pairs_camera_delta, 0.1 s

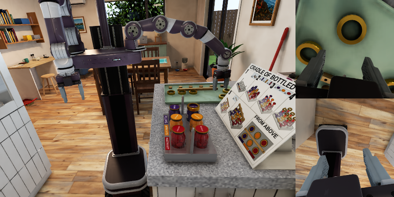R -358 -2 773, 6 90 43, -94 19 -27, 68. L 486 -73 1065, 7 90 43, -97 16 -18, 71. Base. Camera 480, -6 -90 -43

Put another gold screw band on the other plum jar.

R: position x=+0 y=+0 z=+0 | L: position x=+4 y=+12 z=-18 rotation rx=-1.8 ry=-20.6 rz=-10.0 | base forward=+0 left=+0 turn_left=+0.0
